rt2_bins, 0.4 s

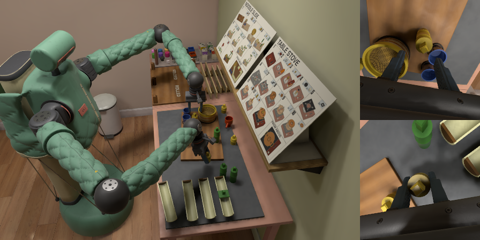R 811 -210 103, 36 -9 -93, -27 -96 -1, 32. L 744 119 151, 0 4 -100, -100 -5 0, 54. Camera 769 -1113 1155, -7 75 -66, 100 6 -4

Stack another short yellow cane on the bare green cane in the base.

0 91 179 164 127 128 112 255 166 175 130 149 126 75 82
